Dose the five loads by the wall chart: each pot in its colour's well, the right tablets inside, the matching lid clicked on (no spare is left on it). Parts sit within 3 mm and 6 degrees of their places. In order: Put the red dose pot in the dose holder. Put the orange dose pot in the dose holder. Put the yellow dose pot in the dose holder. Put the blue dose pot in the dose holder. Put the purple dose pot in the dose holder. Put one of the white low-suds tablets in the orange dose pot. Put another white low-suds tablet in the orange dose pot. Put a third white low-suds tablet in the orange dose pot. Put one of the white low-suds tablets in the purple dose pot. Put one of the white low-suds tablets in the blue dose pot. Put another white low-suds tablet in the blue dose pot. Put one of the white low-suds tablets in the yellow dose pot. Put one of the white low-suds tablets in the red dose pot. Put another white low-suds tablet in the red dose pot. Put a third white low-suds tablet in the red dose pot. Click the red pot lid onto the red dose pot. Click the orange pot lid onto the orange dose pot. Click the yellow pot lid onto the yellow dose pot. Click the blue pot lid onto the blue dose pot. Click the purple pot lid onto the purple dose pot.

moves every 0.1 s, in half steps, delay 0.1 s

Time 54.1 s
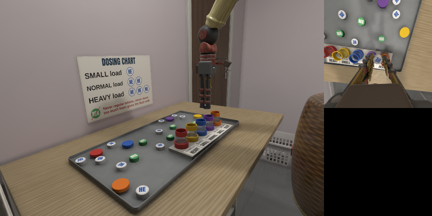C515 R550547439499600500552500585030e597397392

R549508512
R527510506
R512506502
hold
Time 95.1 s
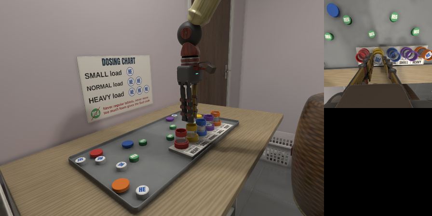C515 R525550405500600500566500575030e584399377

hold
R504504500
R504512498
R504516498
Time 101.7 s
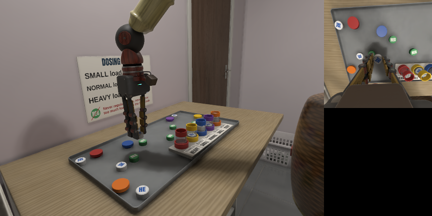C515 R481553385499600500566500575030e558416368

R602476524
R602480524
R597484524
R585492520
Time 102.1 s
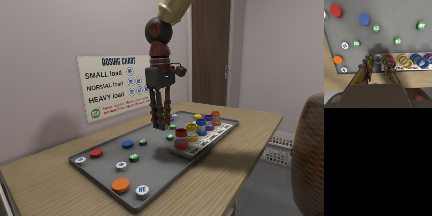C515 R501549389500600500566500575030e571405370

R568498516
R546504511
R525506507
R512504502
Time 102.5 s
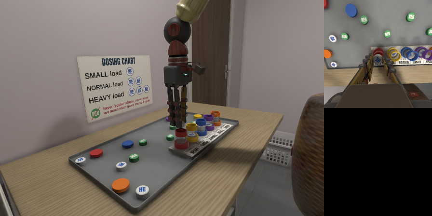C515 R514549392500600500566500575030e579401371

hold
hold
R504504498
R504512498
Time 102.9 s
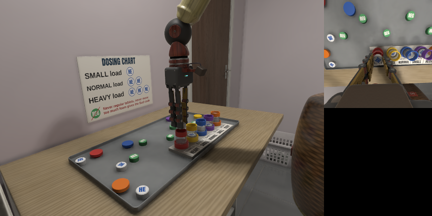C515 R514550392501600500566499575030e579401372

R502516499
R502514499501500502513
R503508501
R504502500
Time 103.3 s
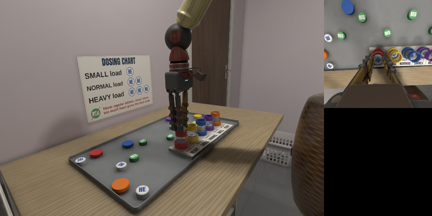C515 R514554392500600500566500575030e577403372

Re482500508
hold
hold
hold
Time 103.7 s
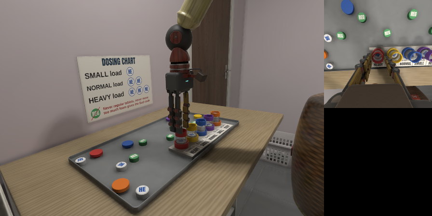C515 R514554392500600501566500575043e576402372

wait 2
R498484490
R491472478500502500500
R478474453500504500500
R466486432500506500500
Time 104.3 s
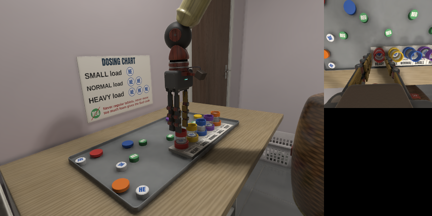C515 R513552390500600501566500575043e577401371

R457498416500508500500
R453504411498508501500
R455512411498508501500
R456514412498508501500
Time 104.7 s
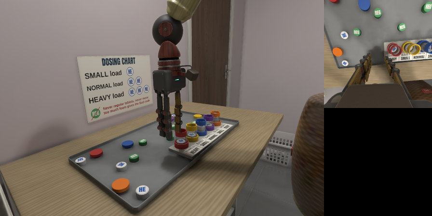C515 R504551374500600501570499571043e572403363

R458518412498508501500
R456520412498508501500
R457526414498508501500
R459528420499508503500
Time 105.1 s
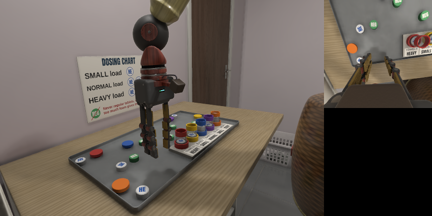C515 R494555356501600501574499567043e565408354

R466526432499508503500
R474524446
R486520467498502501500
R493514483498502501500
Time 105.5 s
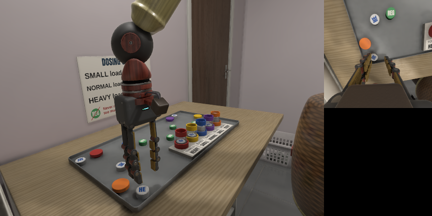C515 R486562341501600501577499563043e558415346

R498504494
hold
hold
R504498500
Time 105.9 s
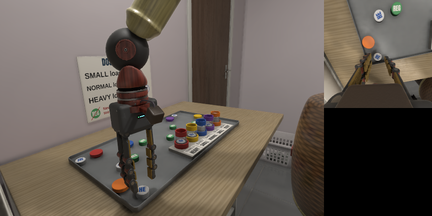C515 R485564339501600500578499563043e556417345

R504500500
R504510498
R503520497
R503526497
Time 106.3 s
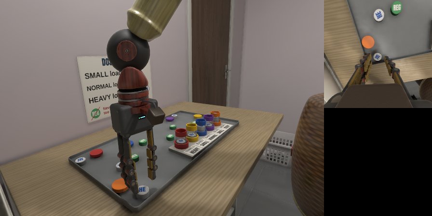C515 R485565339500600500578500563043e556418345

R501524497501500502484
R502514499
R504506500
hold
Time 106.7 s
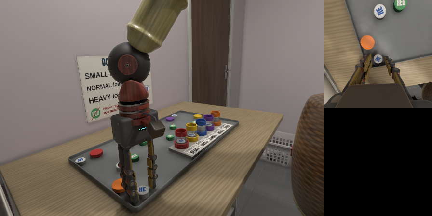C515 R485571338500600500578500563043e553421345

hold
hold
R502496499500500500494
hold
